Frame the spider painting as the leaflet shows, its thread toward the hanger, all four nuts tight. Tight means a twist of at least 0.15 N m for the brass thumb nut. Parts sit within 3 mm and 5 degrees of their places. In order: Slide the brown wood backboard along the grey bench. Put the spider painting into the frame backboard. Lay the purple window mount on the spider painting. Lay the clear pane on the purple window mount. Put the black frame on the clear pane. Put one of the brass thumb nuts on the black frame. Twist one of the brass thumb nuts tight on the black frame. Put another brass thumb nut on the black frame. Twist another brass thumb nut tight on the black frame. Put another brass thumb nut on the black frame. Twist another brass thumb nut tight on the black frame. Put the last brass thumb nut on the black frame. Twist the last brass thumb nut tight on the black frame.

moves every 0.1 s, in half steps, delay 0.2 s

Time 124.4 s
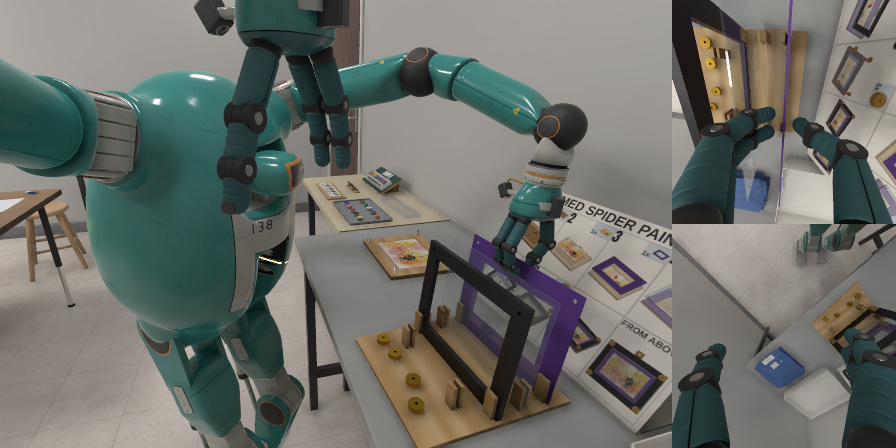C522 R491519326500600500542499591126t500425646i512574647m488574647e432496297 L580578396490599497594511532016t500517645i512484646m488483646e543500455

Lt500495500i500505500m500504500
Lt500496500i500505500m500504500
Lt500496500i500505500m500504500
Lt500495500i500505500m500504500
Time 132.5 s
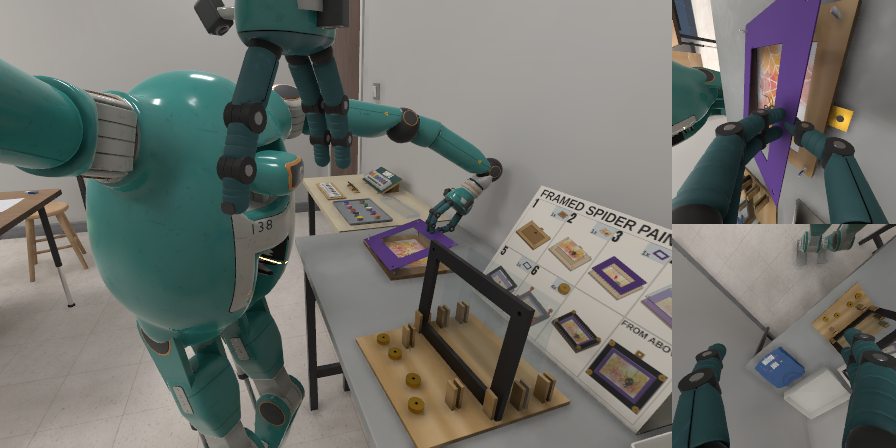C522 R491519326500600500542499591126t500425646i512574647m488574647e432496297 L572608508434573483570568521000t500510647i512494646m488492646e544533509

L503502501t500487494i500506498m500507498
Lt500488494i500505498m500506498
Lt500489495
L504500502t500490495i500504498m500505498
L505500504502498496500i500504499m500505499
L505500504i500504499m500505499
L505500504502498499500t500491496
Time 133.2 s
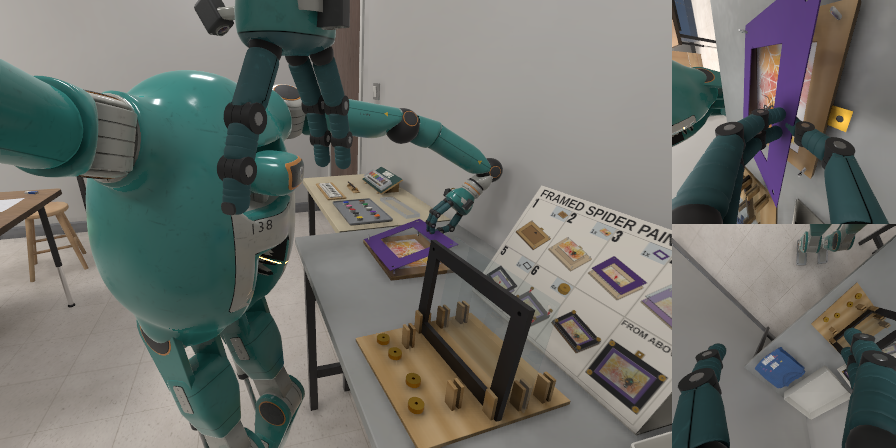C522 R491519326500600500542499591126t500425646i512574647m488574647e432496297 L572608508434573484570568521000t500510647i512494646m488491646e544533509

L504502502500498500500m500503499
L502502503
L501502502
L498502501502498499500
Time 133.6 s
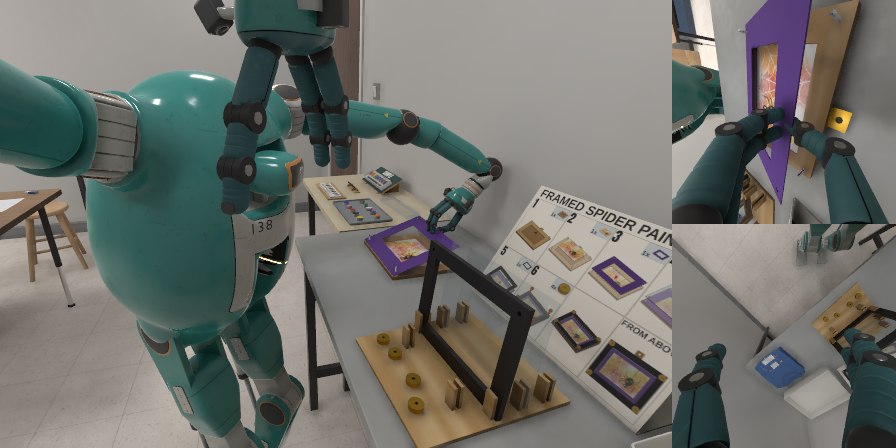C522 R491519326500600500542499591126t500425646i512574647m488574647e432496297 L573608509435574483570568522000t500509646i512493647m488492646e544534508

hold
L500502500
L500502500499500498500
hold
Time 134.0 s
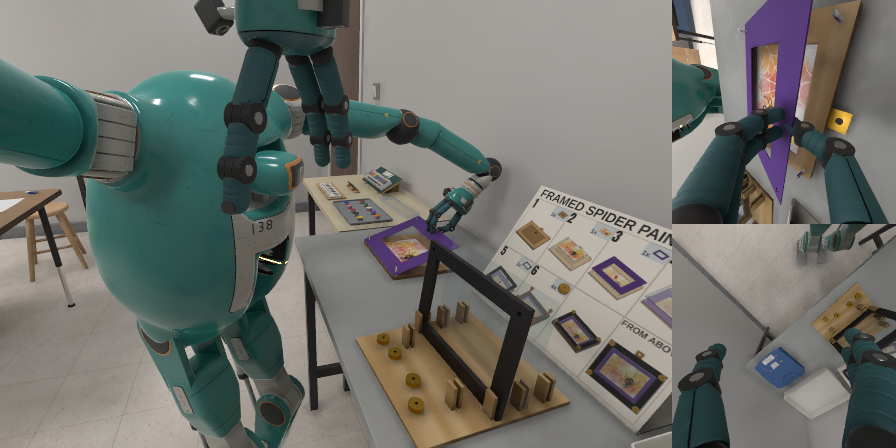C522 R491519326500600500542499591126t500425646i512574647m488574647e432496297 L572608509435574483570567523000t500509646i512493647m488492646e544534509

hold
Lt500494497i500503499m500502500
L503504501501502497500t500498499i500501500m500501500
L503508501501502495500t500501500i500499500m500499500
